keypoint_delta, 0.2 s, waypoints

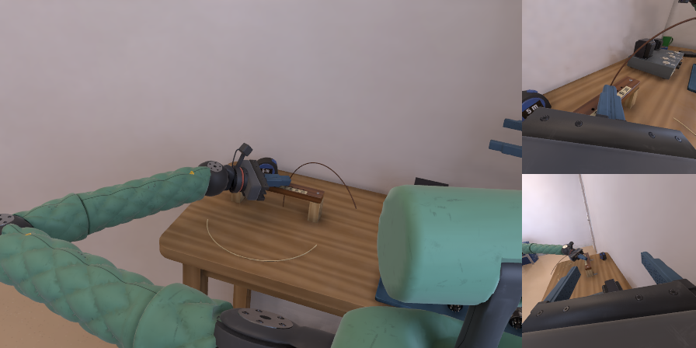R 589 468 1094, -81 7 58, 57 -12 81, 110. L 110 684 1197, 92 17 35, 32 19 -93, 0. Camera 780, 3 49 87, 100 -7 0

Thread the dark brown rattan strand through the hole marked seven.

R500500500500500500500500500 L500500499507505481493496522
